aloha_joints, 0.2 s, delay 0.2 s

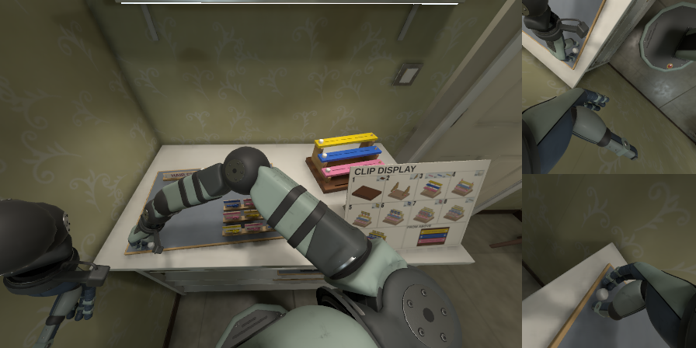R joints 107 -16 48 72 14 -11 -56, 482 200 26, 0 0 -100, 34 94 0, 31, tips 13 18 104, 20 61 105, 5 61 105, -8 34 55. L joints 162 23 41 133 70 -51 -32, 265 250 226, -71 44 -55, -62 0 79, 81, tips 13 10 103, 18 -89 104, 3 -90 105, -11 -90 102. Torso joints 713. Base. Head -26 47. Camera 126 -33 606, 61 -30 -73, -43 -90 0
[2.829, 0.406, 0.712, 2.327, 1.224, -0.890, -0.550, 1.00, 0.013, 0.010, 0.103, 0.018, -0.089, 0.104, 0.003, -0.090, 0.105, -0.011, -0.090, 0.102, 1.868, -0.282, 0.835, 1.249, 0.242, -0.187, -0.970, 0.38, 0.013, 0.018, 0.104, 0.020, 0.061, 0.105, 0.005, 0.061, 0.105, -0.008, 0.034, 0.055, 0.713, 0.000, 0.000, 0.000, -0.449, 0.821]

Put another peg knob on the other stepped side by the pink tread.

[2.829, 0.406, 0.711, 2.326, 1.224, -0.890, -0.551, 1.00, 0.013, 0.010, 0.103, 0.018, -0.089, 0.104, 0.003, -0.089, 0.105, -0.011, -0.090, 0.102, 1.867, -0.282, 0.835, 1.247, 0.242, -0.189, -0.970, 0.26, 0.013, 0.023, 0.104, 0.020, 0.056, 0.105, 0.005, 0.056, 0.105, -0.008, 0.034, 0.055, 0.713, 0.000, 0.000, 0.000, -0.449, 0.821]
